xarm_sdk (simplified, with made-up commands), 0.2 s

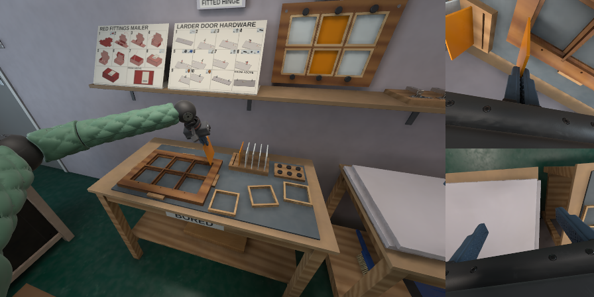R 484 -560 286, 0 0 -100, 0 100 0, 110. L 830 163 154, 37 -27 -89, 3 96 -28, 3. Base. Head 6 32. Camera 148 7 564, 84 9 -54, 10 -99 0
right.set_servo_cartesian([484.3, -559.5, 285.9, 179.9, -0.1, -180.0])
right.set_gripper_position(850)
left.set_servo_cartesian([829.6, 163.1, 154.4, -162.5, 21.0, -175.3])
left.set_gripper_position(24)
base.move(0.0, 0.0, 0.0)
head.move(5.9, 32.0)

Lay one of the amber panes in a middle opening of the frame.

right.set_servo_cartesian([484.5, -559.5, 286.4, 179.9, -0.1, -180.0])
left.set_servo_cartesian([819.3, 212.3, 149.8, -156.8, 19.8, -170.8])
left.set_gripper_position(0)
